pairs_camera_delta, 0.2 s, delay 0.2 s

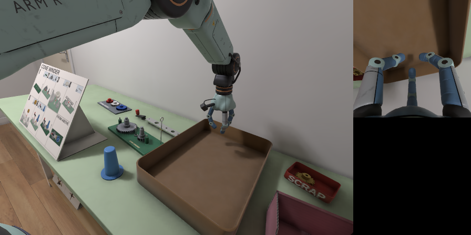R 184 39 658, 7 88 48, 4 -48 88, 35, tips 0 -26 147, 23 12 147, -22 13 146. Base. Camera 403, 8 -90 -43

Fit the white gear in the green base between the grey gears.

position x=-78 y=-32 z=+50 rotation rx=-1.7 ry=-1.1 rz=+4.2 grip=+1 thumb thumb_x=+0 thumb_y=+0 thumb_z=+1 index index_x=+0 index_y=+0 index_z=+0 middle middle_x=+0 middle_y=+1 middle_z=+0 | base forward=+0 left=+0 turn_left=+0.0
